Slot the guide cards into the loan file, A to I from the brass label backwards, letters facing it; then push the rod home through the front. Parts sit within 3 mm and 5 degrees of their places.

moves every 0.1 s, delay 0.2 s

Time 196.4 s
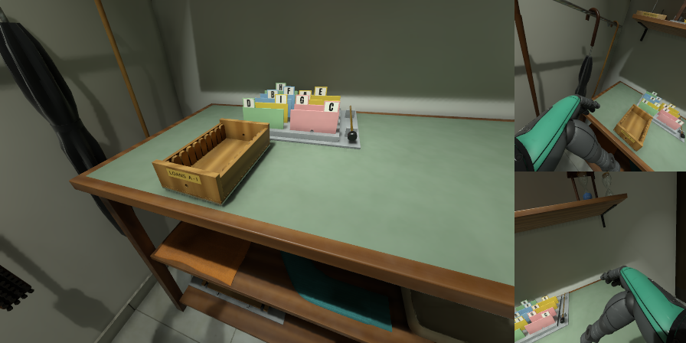C535 R579488283473555579585474547096t515488623i521606624m504606625r487607622l472604602e626520194 L426488276563563545558499419096t515512623i521394624m504394625r487393622l472396602e374527198 E507509

hold
R502500501t500506501i500494501m500494500r500494500l500496502
R505502503t500511501i500489501m500488500r500488500l500491504
R505502504t500511501i500488501m500488500r500488500
Rt500512500i500488500m500488500r500488500
Rt500512500i500489500m500488500r500488500l501495503
Rt500512500i500489500m500488500r500488500l501490503
Rt500513500i500489500m500488500r500488500l500486503
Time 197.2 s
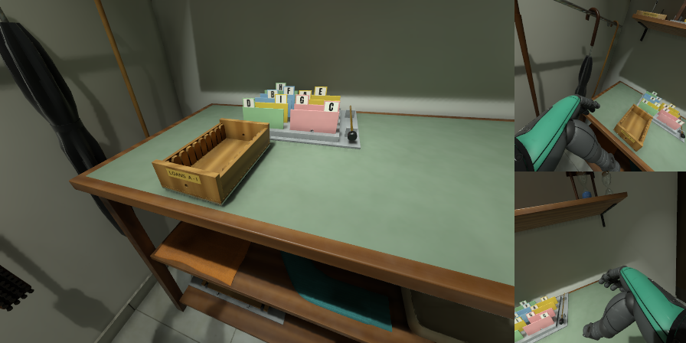C535 R580488284473555579585475547077t515500624i521592626m504593625r488593622l472596606e627521195 L426488276563563545558499419096t515512623i521394624m504394625r487393622l472396602e374527198 E507509

Rt500511500i500488500m500488500r500488500l500484501
Rt500510500i500488500m500488500r500488500l500488500
Rt500509500i500487500m500488500r500488500l500489500
Rt500509500i500488500m500488500r500488500l500488500
Rt500510500i500494500m500495500r500495500l500490500
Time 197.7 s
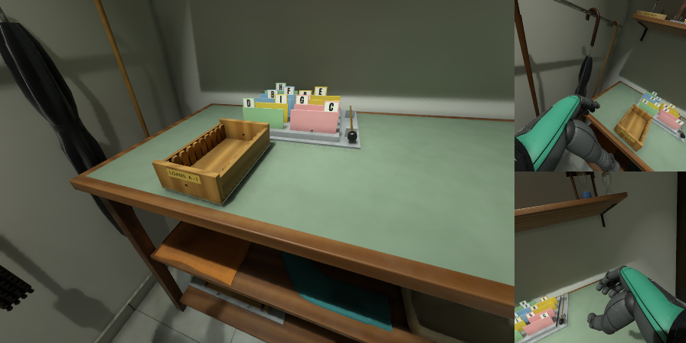C535 R580488284473555579585474547041t515518624i521574626m504574625r488574622l473577609e627521195 L426488276563563545558499419096t515512623i521394624m504394625r487393622l472396602e374527198 E507509

Rt500506500i500496500m500495500r500496500l500495500
Rt501507498i500494498m500497499r500498500l500498500
Rt500500499i500498500m500498500r500498500
R500500500t500502500i500498500
Rt501511498i500495499m500497499
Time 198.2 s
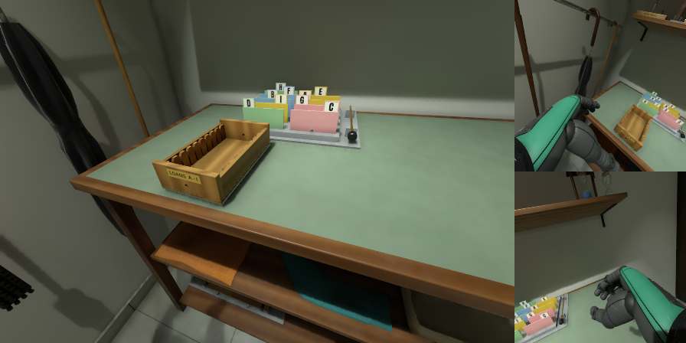C535 R580488284473555579585474547017t515530624i521562625m504563625r488563622l472565609e627521195 L426488276563563545558499419096t515512623i521394624m504394625r487393622l472396602e374527198 E507509

R498501501499499502500t500498501i500501500m500499500
R495502501499497503500t499499501
R492503501499496505500m500501501
R490504502498495506500m500501500
R488505502497494508500
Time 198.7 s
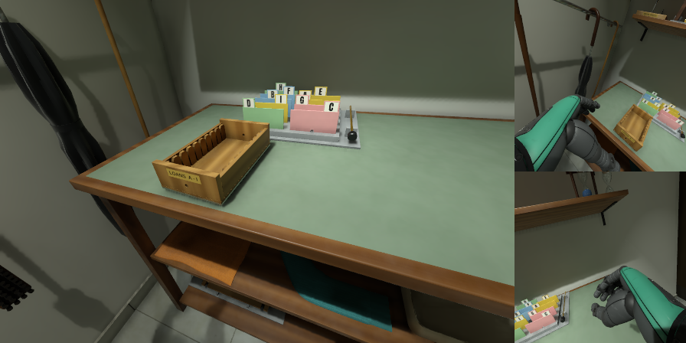C535 R580489284471555578584476548010t516535623i521559625m504561625r488563622l472565609e627521195 L426488276563563545558499419096t515512623i521394624m504394625r487393622l472396602e374527198 E507509

R485505502497493510500
R483505502497492512500
R481505501496491514500
R479505500495490516500e500500498
R476504499494489519500e500500497
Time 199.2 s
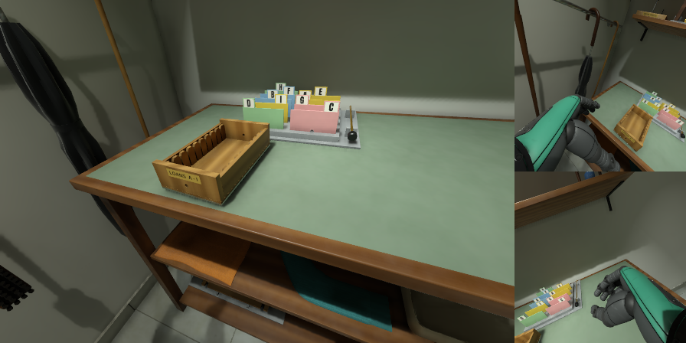C535 R573491285456553573582489557015t515532625i521561625m504562625r488563622l472565609e627522196 L426488276563563545558499419096t515512623i521394624m504394625r487393622l472396602e374527198 E507509

R474501497494489521500e500500498
R473500496493488523500e500501499
R473497495492488525500
R473493493491488528500
R473490492490489530500e500501500
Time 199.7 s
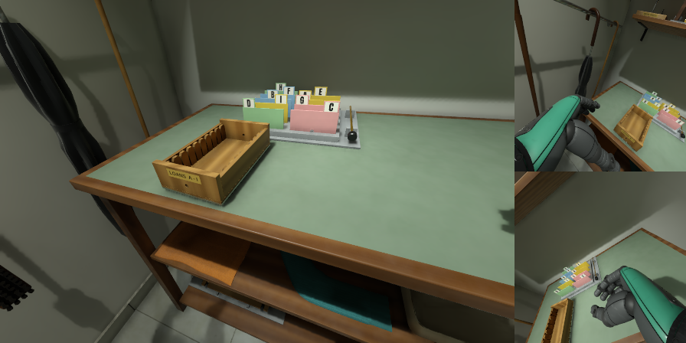C535 R559492284427539556567523571015t515532625i521561625m504562625r488563622l472565609e627521195 L426488276563563545558499419096t515512623i521394624m504394625r487393622l472396602e374527198 E507509

R474485491489489533500e500501497
R477479490488489535500e500501497
R481474490486489537500e500501500
R486469491484490539500e500500499
R491465493483491541500e500501500
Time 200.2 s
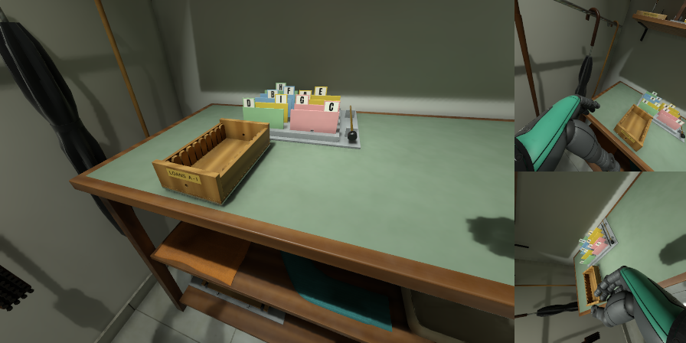C535 R545485279407502536529563572015t515532625i521561625m504562625r488562622l472565609e627521194 L426488276563563545558499419096t515512623i521394624m504394625r487393622l472396602e374527198 E507509

R498461495481492543500e501503500
R506459498480492545500e501505502
R515457502478492547500e500503501
R523457507476493549500e500502499
R532460513474493550500e500502499
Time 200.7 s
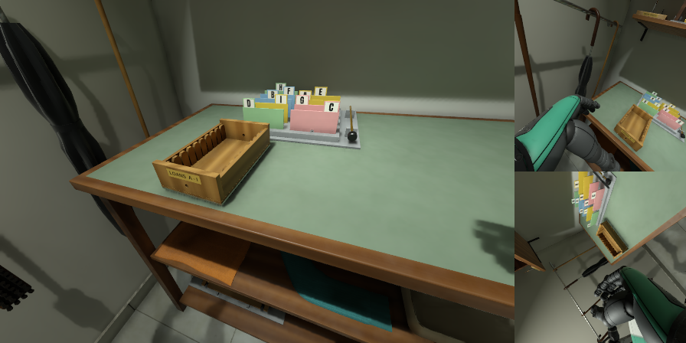C535 R542465276420448531466581548015t515532625i521561625m504562625r488562622l472565609e627522194 L426488276563563545558499419096t515512623i521394624m504394625r487393622l472396602e374527198 E507509

R540464518473493551500e500502499
R548471523472493551500e500502499
R554479528470494552500e500501498
R558489531469494553500e500502500
R561501534468494555500e501505499
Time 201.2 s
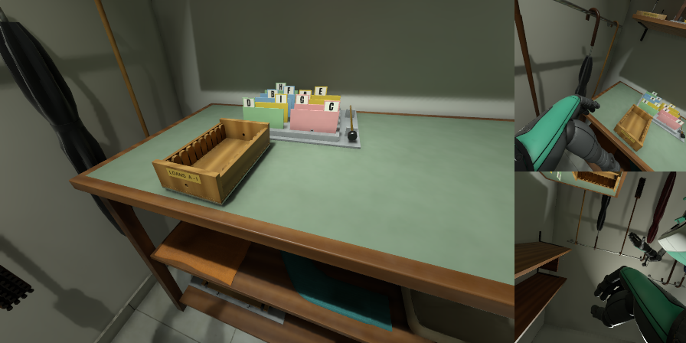C535 R561445284475422557408537510015t515532625i521561625m504562625r488562622l472565609e627522193 L426488276563563545558499419096t515512623i521394624m504394625r487393622l472396602e374527199 E507509

R560513535468494555500
R559523534468495554500
R554532530468498551500e500503499
R547539523468502544500e500503500
R534541512468507529500e501505502
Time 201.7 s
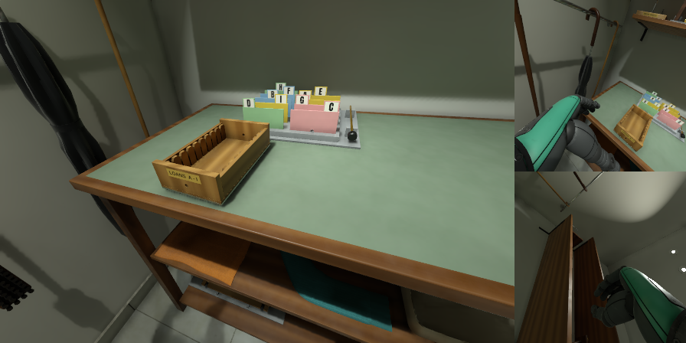C535 R591450302523468592413450504015t515532625i521561625m504562625r488562622l472565609e627524192 L426488276563563545558499419096t515512623i521394624m504394625r487393622l472396602e374527198 E507509

R520534498471512507500e501504503
R507522483476514484500e501503505
R500510473481513468500e501503506
R498501468484511459500
R499496465486509455500
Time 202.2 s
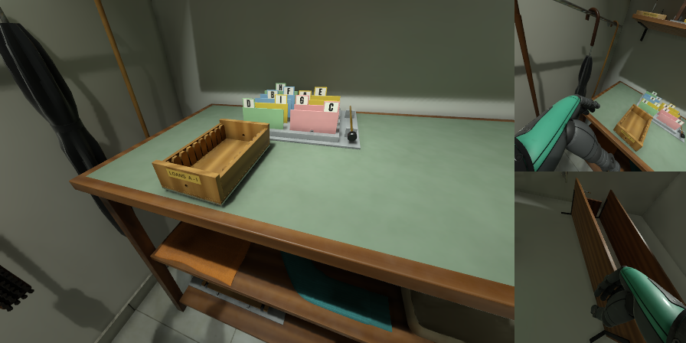C535 R607469306540524588438436546015t515532625i521561625m504562625r488562622l472565609e627526192 L426488276563563545558499419096t515512623i521394624m504394625r487393622l472396602e374527199 E507509

R499493463486508453500
R500492462486507453500
R502493461485506454500
R506496460483506457500
R516501464481506472500e501500518
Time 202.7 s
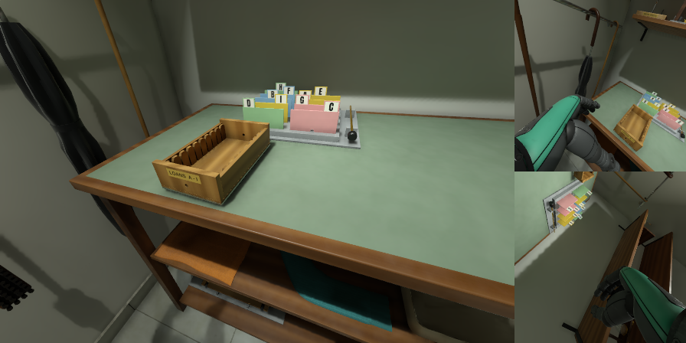C535 R608466288564501576424505564015t515532625i521561625m504562625r488562622l472565609e627526195 L426488276563563545558499419096t515512623i521394624m504394625r487393622l472396602e374527199 E507509

R529511486482509504500e500499527
R535519512489512534500e499497530
R530523530495515548500e498497529
R523523535499517549500e498497524
R517520534501518546500e498497520
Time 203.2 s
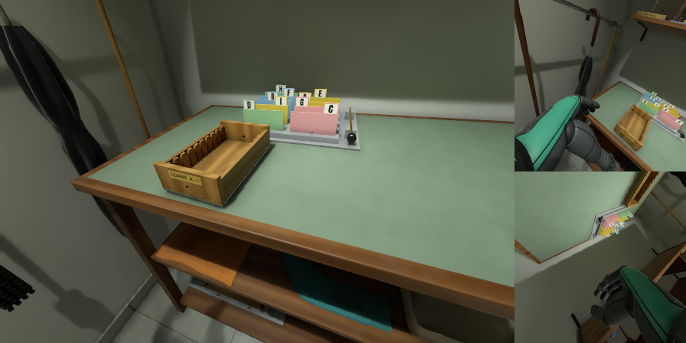C535 R617470278572507569434538565015t515532625i521561625m504562625r488562622l472565609e628526204 L426489277564563545558499419096t515512623i521394624m504394625r487393622l472396602e374527199 E507509

R514520533501519543500e497497516
R513521532501520540500e498498514 L500499499
R511521532501520538500e497498514
R510521531501520536500e497498513
R509519529501520533500e497498513
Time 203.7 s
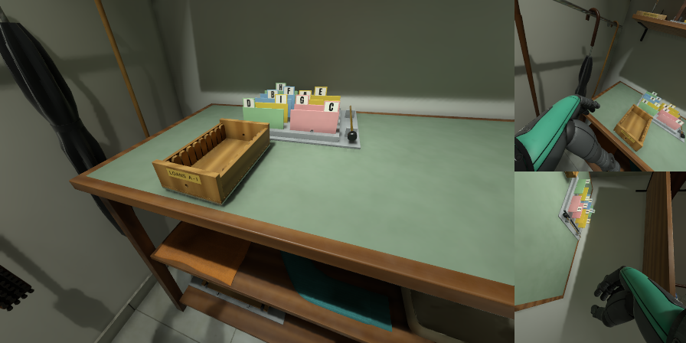C535 R626482293562563547447490584015t515532625i521561625m504562625r488562622l472565609e627524214 L426488276563563545558499419096t515512623i521394624m504394625r487393622l472396602e374527199 E507509

R510518527501521531500e497498512
R509518526501521529500e497499512
R509518525500521526500e498497511
R508517524500520524500e498497511
R508515521501520522500e498497510
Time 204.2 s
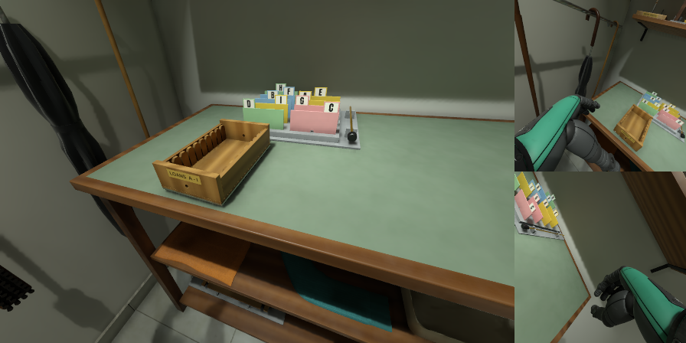C535 R629493307530590530491471595015t515532625i521561625m504562625r488562622l472565609e625523220 L426488276563563545558499419096t515512623i521394624m504394625r487393622l472396602e374527199 E507509

R508515520501519520500e498499509
R508513518501518518500e498498508
R508512517501517517500e498499507
R508511514501516515500e498498506
R507511513501515513500e498498506
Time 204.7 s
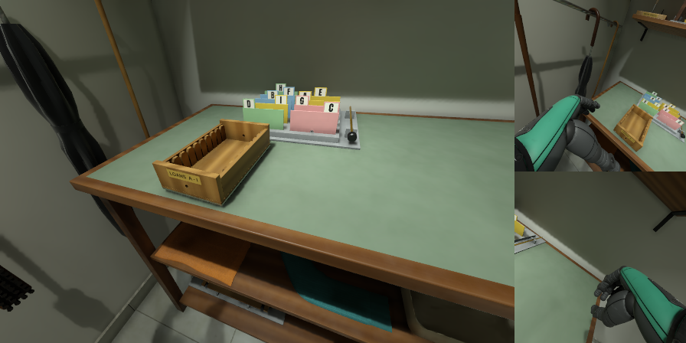C535 R632502318504597524533476591015t515532625i521561625m504562625r488562622l472565609e624522225 L426488276563563545558499419096t515512623i521394624m504394625r487393622l472396602e374527199 E507509

R506510512501514511500e499498505
R506509510501513510500
R507507509501512509500
R506506507501510507500
R504505506501508506500
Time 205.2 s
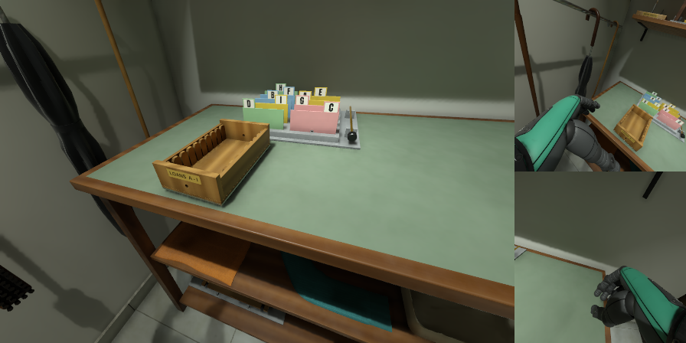C535 R635507325488596526560486579015t515532625i521561625m504562625r488562622l472565609e623521228 L426488276563563545558499419096t515512623i521394624m504394625r487393622l472396602e374527199 E507509

R503504504501506505500
R503503503500505503500
R502502502500503502500
R501500501500502501500e501496499
hold
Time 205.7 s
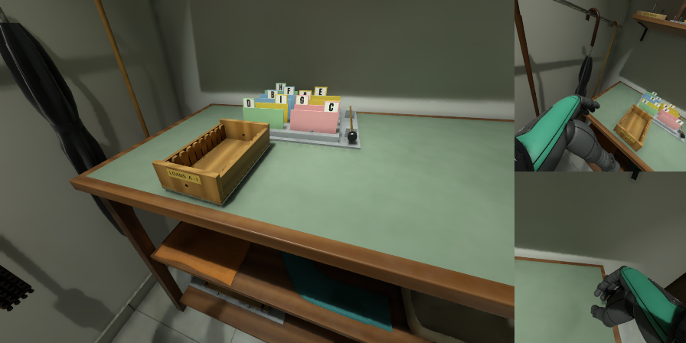C535 R637509328482594529571492570015t515532625i521561625m504562625r488562622l472565609e622521230 L426488276563563545558499419096t515512623i521394624m504394625r487393622l472396602e374527199 E507509

hold
hold
hold
R500500500 B501500503
B504500512
B510501526
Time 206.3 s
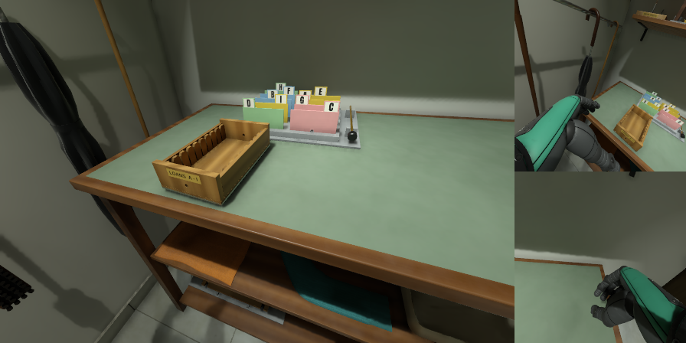C535 R637509328482594530572492569015t515532625i521561625m504562625r488562622l472565609e622520230 L426488276563563545558499419096t515512623i521394624m504394625r487393622l472396602e374527199 E507509

B515501541
B521502555
B524502566
B527503574
B528503579
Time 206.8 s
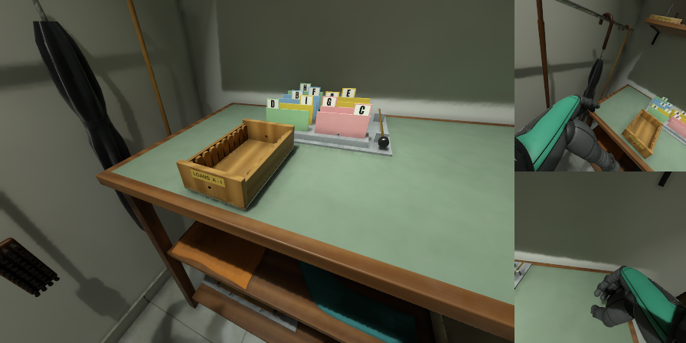C535 R637510328482594530572492569015t515532625i521561625m504562625r488562622l472565609e622520230 L426488276563563545558499419096t515512623i521394624m504394625r487393622l472396602e374527199 E507509

B529503581
B529503579
B527503574
B524502566
B520502555
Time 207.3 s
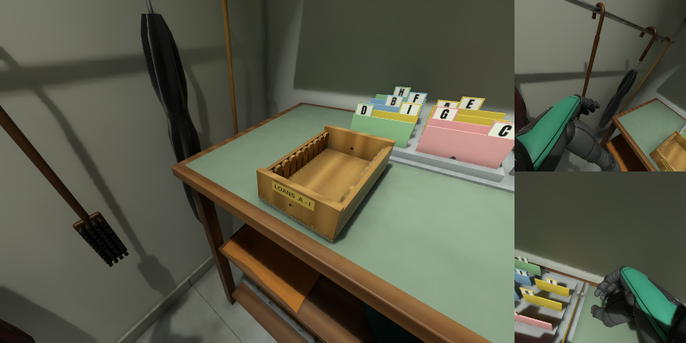C535 R637510328482594530572492569015t515532625i521561625m504562625r488562622l472565609e622520230 L426488276563563545558499419096t515512623i521394624m504394625r487393622l472396602e374527199 E507509

B516501542
B510501528
hold
hold
hold
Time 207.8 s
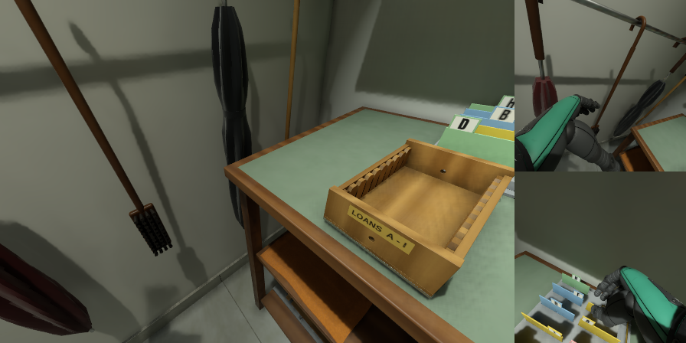C535 R637510328482594529572492569015t515532625i521561625m504562625r488562622l472565609e622520231 L426488276564563545558499419096t515512623i521394624m504394625r487393622l472396602e374527198 E507509

hold
hold
hold
hold
hold
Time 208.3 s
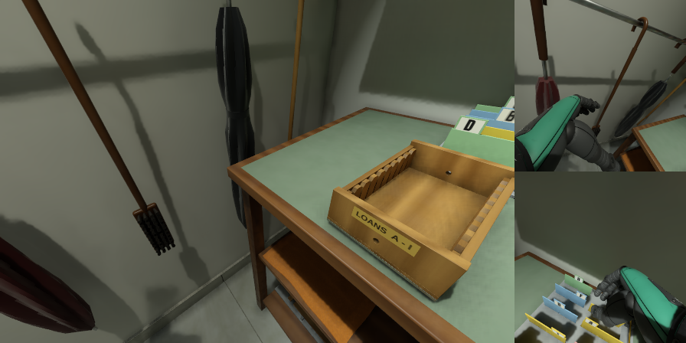C535 R637510328482594530572492569015t515532625i521561625m504562625r488562622l472565609e622520230 L426488276563563545558499419096t515512623i521394624m504394625r487393622l472396602e374527199 E507509

E492500
E468500
E434500
E401500
E379500
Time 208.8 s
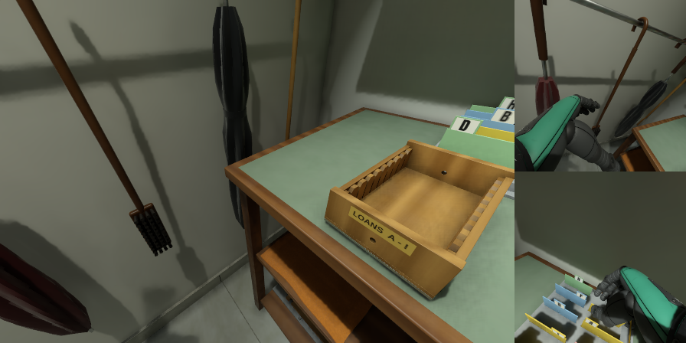C535 R634510331481594529571492570015t515532625i521561625m504562625r488562622l472565609e622520233 L425488274562563546560499420096t515512623i521394624m504394625r487393622l472396602e374527196 E506509

E377500
E394500
E428500
hold
hold
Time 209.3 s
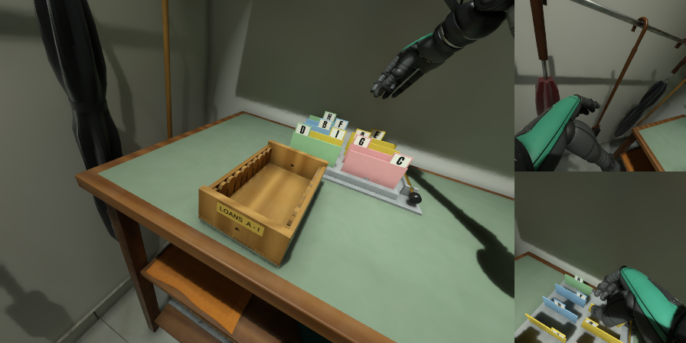C533 R576510378470594518534492594015t515532625i521561625m504562625r488562622l472565609e606521283 L411489237537563568589499454096t515512623i521394624m504394625r487393622l472396602e398527144 E478509

hold
hold
hold
hold
R501510499
R502522499
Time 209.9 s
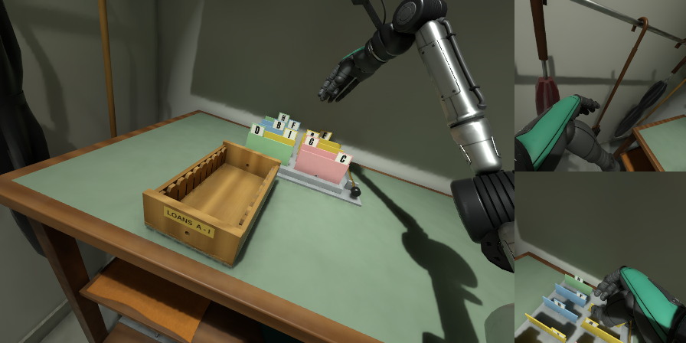C531 R548511388468594513517492598015t515532625i521561625m504562625r488562622l472565609e594522301 L410489221524563574595499470096t515512623i521394624m504394625r487393622l472396602e414528127 E467509

R504535499500499500500
R504539499
R504535498
R503525498
R502513499
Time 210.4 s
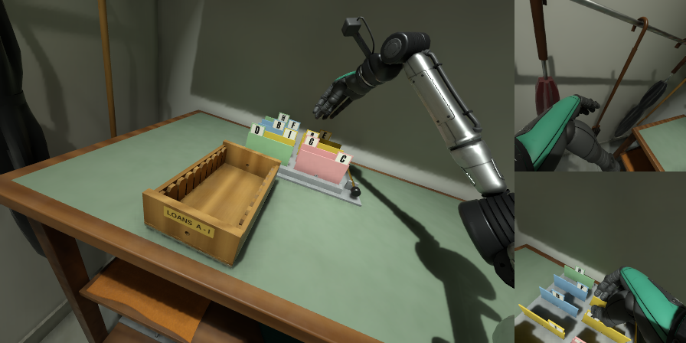C531 R549525388467594513516492598015t515532625i521561625m504562625r488562622l472565609e600527298 L410489221524563574595499470096t515512623i521394624m504394625r487393622l472396602e414528127 E467509

hold
hold
hold
hold
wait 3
R498508499
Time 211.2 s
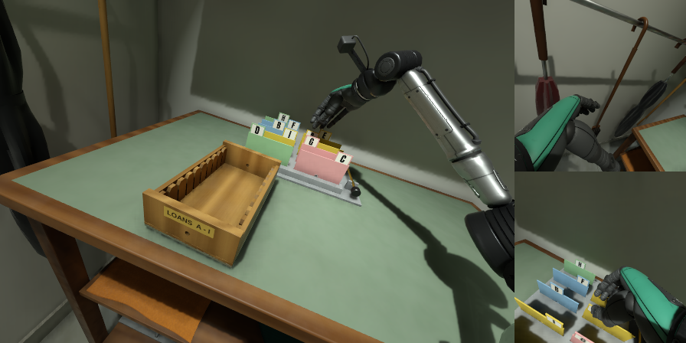C530 R550530388467594513516492598015t515532625i521561625m504562625r488562622l472565609e604529295 L410489221524563574595499470096t515512623i521394624m504394625r487393622l472396602e414528127 E467509

R497516499
R498521499
R500519500
R500512500
R500505499
R500500499
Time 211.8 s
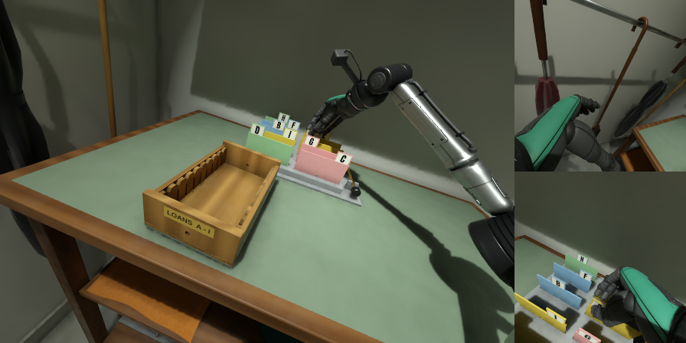C531 R549536387467594512516492598015t515532625i521561625m504562625r488562622l472565609e606531294 L410489221524563574595499470096t515512623i521394624m504394625r487393622l472396602e414528127 E467509

Rt500504500i500497500m500498500r500497500l500497500
Rt500506500i500495500m500495500r500495500l500495500
Rt500506500i500495500r500494500l500495500
Rt500506500i500495500m500495500r500494500l500494500
Rt500506500i500495500m500495500r500494500l500495500
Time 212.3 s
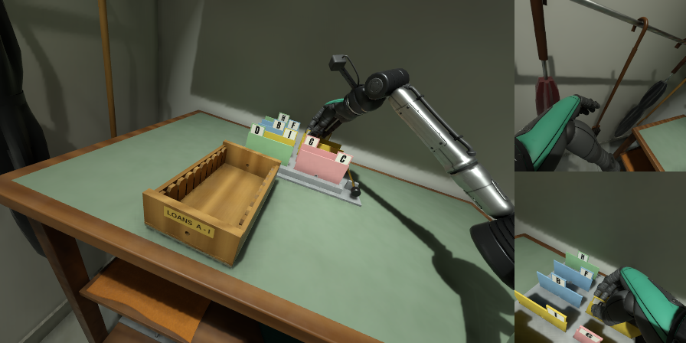C530 R549538387467594512516492598010t515534625i521559625m504560625r488560622l472562609e606531293 L410489221524563574595499470096t515512623i521394624m504394625r487393622l472396602e414528127 E467509

Rt500505500i500495500m500495500r500494500l500494500
Rt500502500i500499500m500495500
Rt501506497i500497498m500500499r500496500l500496500
Rt501510496i499496498
Rr500498499
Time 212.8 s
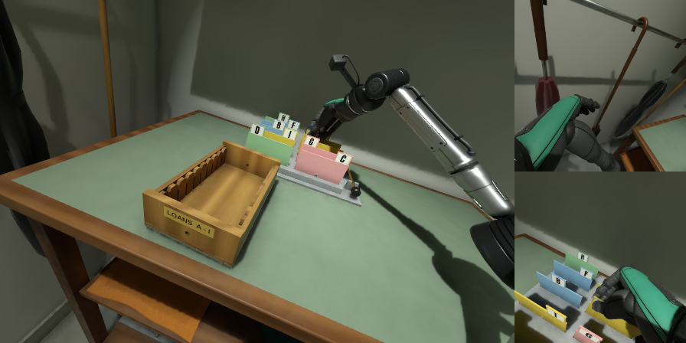C530 R549538387467594513516492598000t515539626i521554626m504553626r487552622l472554609e606531293 L410489221524563574595499470096t515512623i521394624m504394625r487393622l472396602e414528127 E467509

Rt501510497i500495498m500499499r500497499l501498500
hold
Rm500498500
Rr501496498
R500494500
R500484500
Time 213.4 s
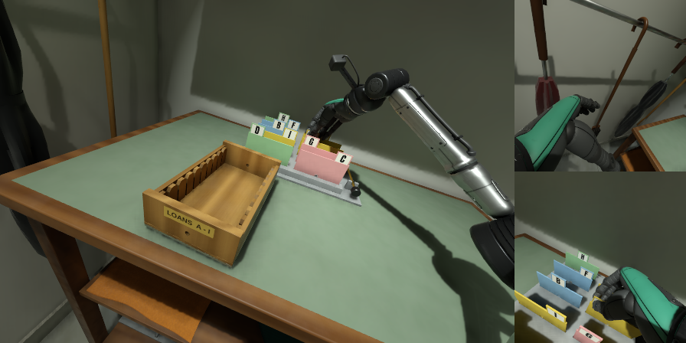C531 R549538387467594512516492598000t515540625i522554625m504554625r487551623l473550609e606531293 L410489221524563574595499470096t515512623i521394624m504394625r487393622l472396602e414528127 E467509

R500471500
R500458499
R500449499e482483513
R500443499e478477514
R496444495
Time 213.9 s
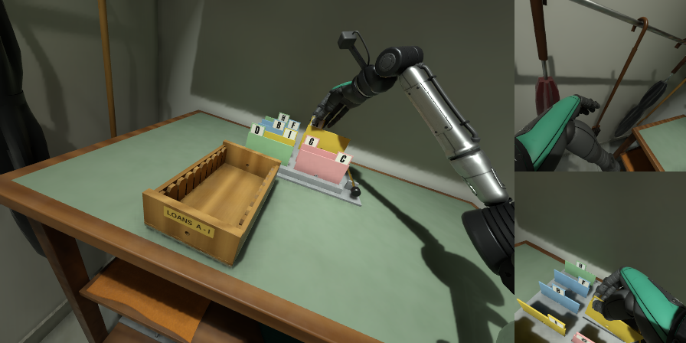C531 R549526387467594512516492598000t515540625i522555625m504553625r487549622l473550609e603529296 L410489221524563574595499470096t515512623i521394624m504394625r487393622l472396602e414528127 E467509

R489449487500500499500t499509497i499494498r501498499
R480464476
R471486465500501498500
R464503457499502497500
R462510455499502496500e504503498
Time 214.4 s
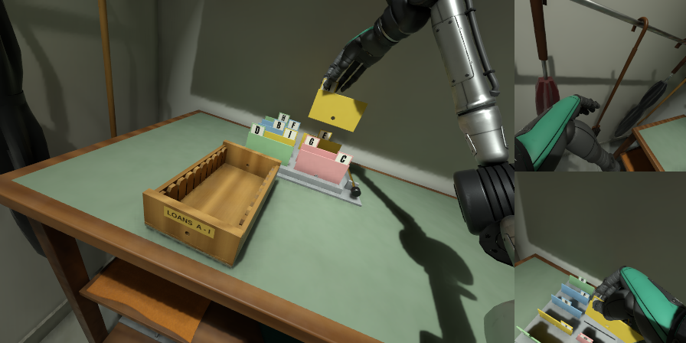C530 R544502381468594513516492598000t515541625i521555625m504553625r488549622l473550609e593519301 L410489221524563574595499470096t515512623i521394624m504394625r487393622l472396602e414528127 E467509

R461511454499501497500e501500499
R461511453499501497500e497499502
R461511453498501497500e491498505
R460510454498501497500e486495507
R461511454498501497500e484491506
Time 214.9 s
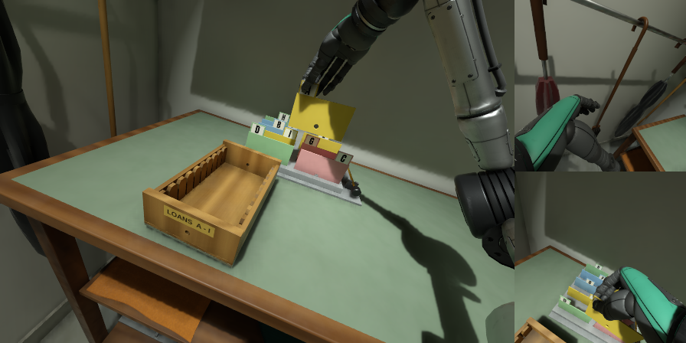C531 R526507358474596514519491598000t515541625i521555625m504553625r488549622l473550609e594520301 L410489221524563574595499470096t515512623i521394624m504394625r487393622l472396602e414528127 E467509

R460511454m500499499r500499499e486482502
R461510454499500498500e486477500
R462509453e483474499
R462509453499501499500e477474500
R462509454e473476501
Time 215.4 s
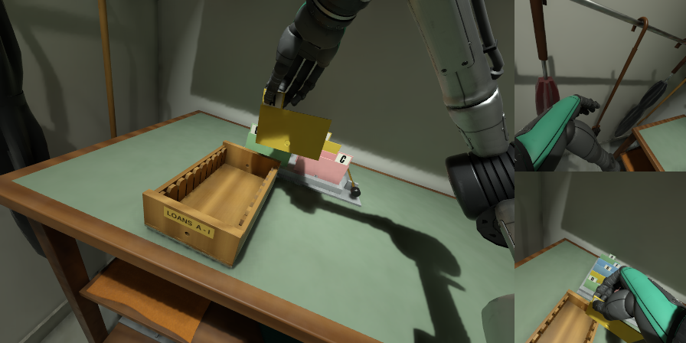C530 R507513335478597513520492598000t515541625i521555625m504553625r487550622l473550609e587514303 L410490221524563574595499470096t515512623i521394624m504394625r487393622l472396602e414528127 E467509

R462509454499500499500e470476500
R462509454e468475498
R466508459e468478497
R473506467
R483504479
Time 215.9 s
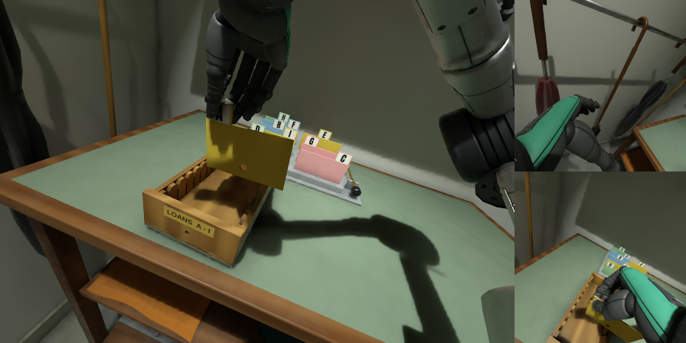C531 R490517314480597513521492597000t515541625i521555625m504553625r487550622l473550609e573501302 L410489221524563574595499470096t515512623i521394624m504394625r487393622l472396602e414528127 E467509

R492502490
hold
hold
hold
R497502503498498501500
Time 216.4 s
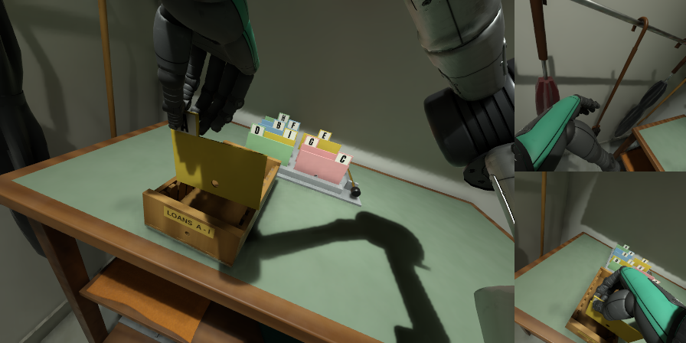C530 R482519304480597512520492598000t515541625i521555625m504553625r487550622l473550609e565497302 L410489221524563574595499470096t515512623i521394624m504394625r487393622l472396602e414528127 E467509

R494506505497496501500
R493508507497496501500
R493508506497496501500
R495509504
R497511501
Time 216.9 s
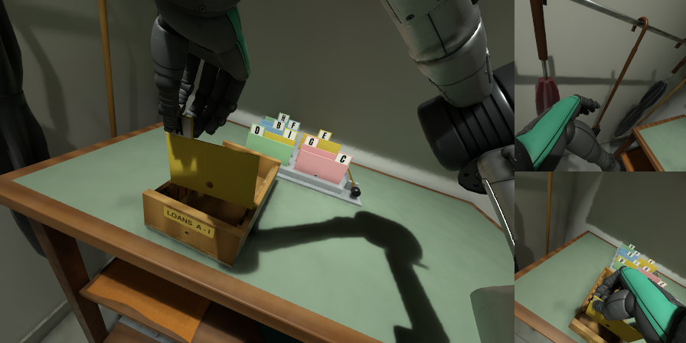C530 R480522306478597508516496599000t515541625i521555625m504553625r487550622l473550609e565499303 L410489221524563574595499470096t515512623i521394624m504394625r487393622l472396602e414528127 E467509

R498512500
R497512501501500501500
R501512500502500504500
R506512498502500506500
R506507498502500506500
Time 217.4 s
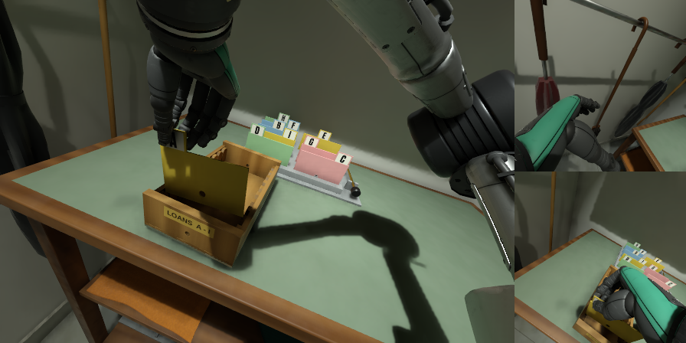C530 R478527307477597507515497599000t515541625i521555625m504553625r487550622l473550609e565502305 L410489221524563574595499470096t515512623i521394624m504394625r487393622l472396602e414528127 E467509

Rm500498499r501500500
hold
hold
R502507499500500502500
R504513498501500504500e510505500
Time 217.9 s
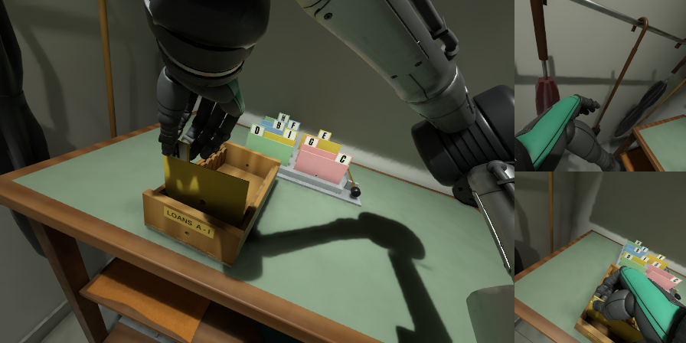C530 R480530307471595509515496599000t515541625i521555625m504553624r488550622l473550609e569505305 L410489221524563574595499470096t515512623i521394624m504394625r487393622l472396602e414528127 E467509

R506517498502500505500
R505514498502500505500t499506498i500496499
R503510499t500502500i500498500m500499500
Rt500499500i500501500m500501500r500501500l500501500
Rt500499500m500502500r500502500l500502500
